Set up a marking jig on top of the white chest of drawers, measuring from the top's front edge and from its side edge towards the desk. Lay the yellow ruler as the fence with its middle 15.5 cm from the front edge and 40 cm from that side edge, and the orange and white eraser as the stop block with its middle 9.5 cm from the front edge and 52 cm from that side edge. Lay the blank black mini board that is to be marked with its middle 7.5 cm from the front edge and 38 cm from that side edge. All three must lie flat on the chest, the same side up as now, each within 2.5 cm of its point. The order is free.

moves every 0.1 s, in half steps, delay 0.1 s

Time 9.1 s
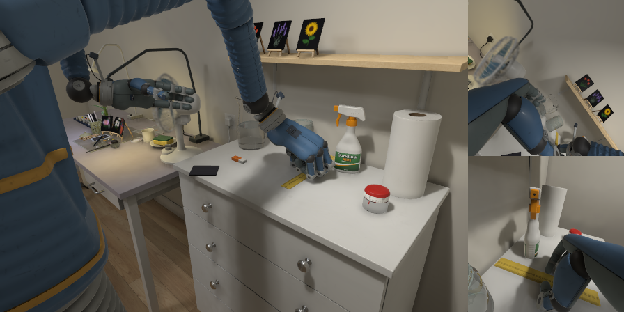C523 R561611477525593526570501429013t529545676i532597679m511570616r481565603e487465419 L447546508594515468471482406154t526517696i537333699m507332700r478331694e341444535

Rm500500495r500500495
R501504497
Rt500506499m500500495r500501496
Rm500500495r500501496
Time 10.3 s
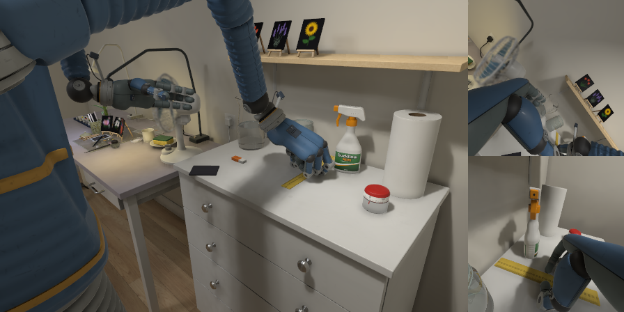C523 R560610476525593526571501429013t529545677i532597679m511572602r481568590e487462419 L447546508594515468471482406154t526517696i537333699m507332700r478331694e341444535

R425492451500470500500
R410496442500464500500e477446492
R413496444498460501500e486454488
R428498453498460501500e495466487
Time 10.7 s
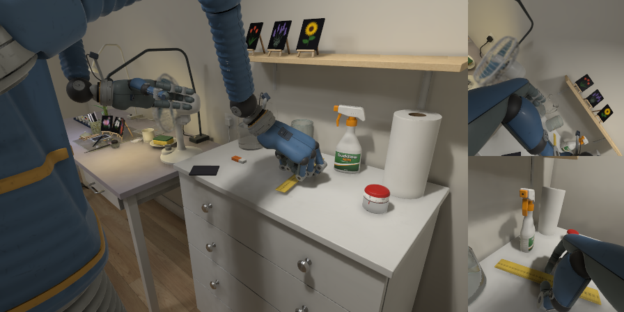C523 R547609468520593531583501444013t529545677i532597679m511572601r481568590e480451418 L447545508594514468471482406154t526517696i537333699m507332700r478331694e341444535

R453500466498460501500e503478486
R475500478499458503500e519488479
R490500487499458503500
R498498490499458503500
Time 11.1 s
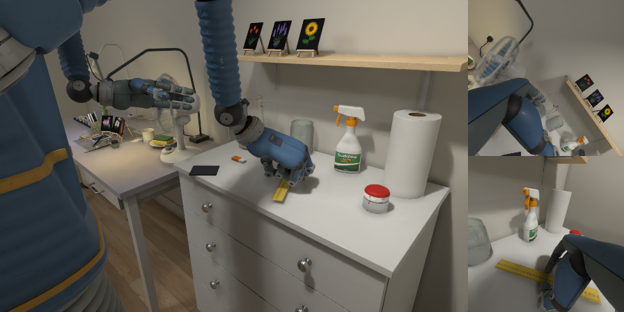C523 R537609463511593535595500469013t529545677i532597679m511572601r481568590e482446414 L447546508594514468471482406154t526517696i537333699m507332700r478331694e341444535

R499498492499458503500
R502496495500458500500
R502494495500458500500
R502496495502458499500
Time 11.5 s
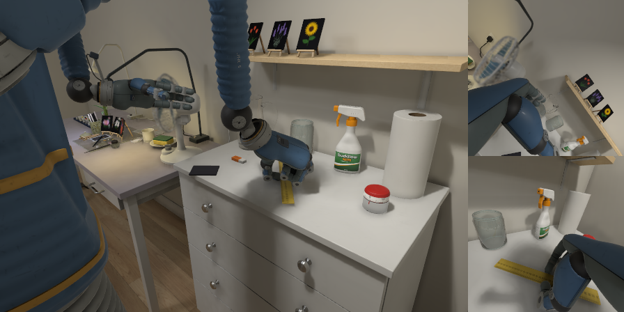C523 R536609462501593536600501496013t529545677i532597679m511572601r481568590e492445405 L447546508594515468471482406154t526517696i537333699m507332700r478331694e341444535

R502496495503458501500
R503496497503458501500
R504496498503456501500
R504496498503456501500
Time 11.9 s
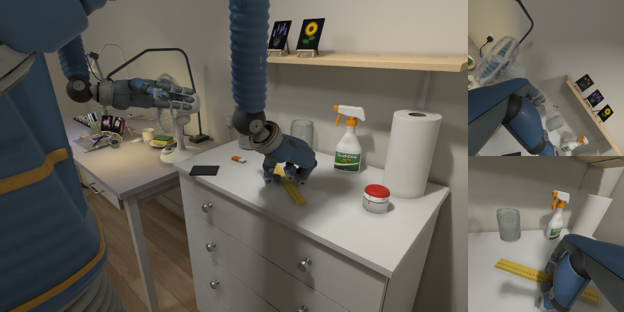C523 R535609462491593534597501523013t529545677i532597679m511572601r481568590e504446393 L447546508594515468471482406154t526517696i537333699m507332700r478331694e341444535

R506496498503458501500
R505494496502458499500
R503496497502460499500
R503496497502460499500
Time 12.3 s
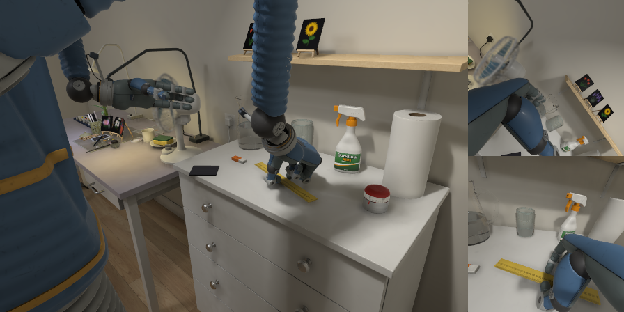C523 R535609461481593530587502549013t529545677i532597679m511572601r481568590e514449379 L447546508594515468471482406154t526517696i537333699m507332700r478331694e341444535

R504496498503466501500
R506496498503472501500
R506500498502480499500
R506506498502486499500
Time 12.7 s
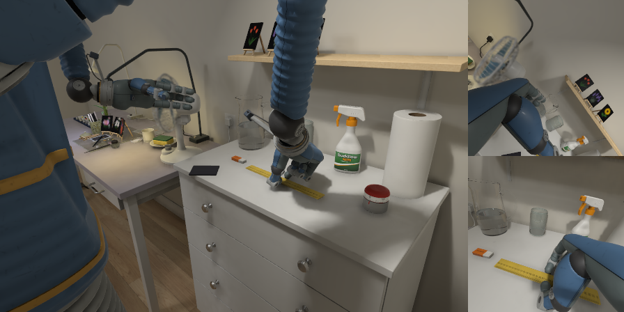C523 R534610461475593525575502566013t529545677i532597679m511572601r481568590e521453367 L447546508594515468471482406154t526517696i537333699m507332700r478331694e341444535

R504510498
hold
hold
hold
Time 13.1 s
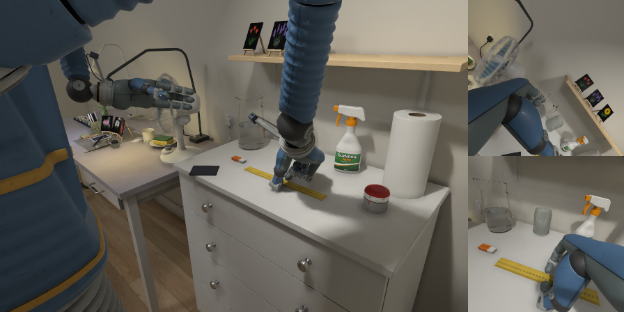C523 R535611461474593525572502570013t529545676i532597679m511572601r481568590e523455365 L447545507594515468471482406154t526517696i537333699m507332700r478331694e341444535

R499502498502500499500t501504499i500497499
Rt500501500i500499500
R499500498t500499500i500501500
Rt500498500i500502500
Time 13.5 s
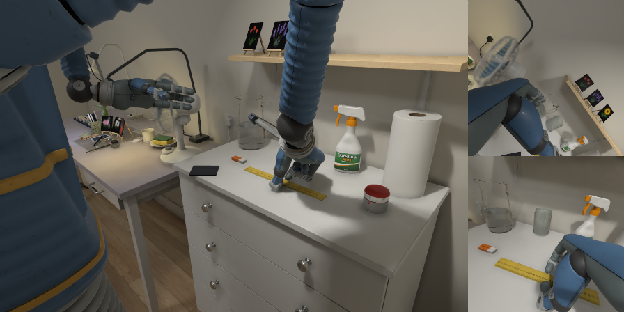C523 R535611461474593525571501570013t529545676i532597679m511572601r481568590e523456364 L447546508594515468471482406154t526517696i537333699m507332700r478331694e341444535

R500498500t500496500i500504500
R500494500t500494501i499505500
R500478500t500490502i498514500m500498508r500498507
R495460504t500492500m500497511r500496510
